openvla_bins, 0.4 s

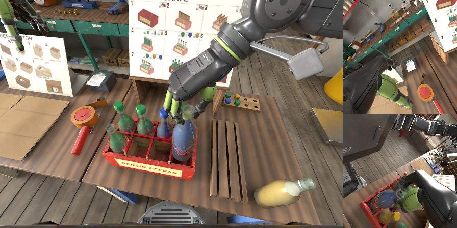R 36 3 324, -1 62 79, -97 20 -16, 18, tips 15 29 124, 24 62 125, 6 63 126, -10 43 56, -22 42 51. L -386 -219 407, 0 62 78, 1 78 -62, 96, tips 15 12 123, 21 -106 124, 4 -106 125, -13 -107 122, -28 -104 102. Base. Head 0 52. Camera 600, 0 -62 -79

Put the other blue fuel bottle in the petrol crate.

128 133 134 128 128 128 9 128 128 128 128 128 128 128 128 128 128 128 128 128 128 128 128 128 128 128 128 128 255 128 128 128 128 128 128 128 128 128 128 128 128 128 128 128 128 128 128 128 128
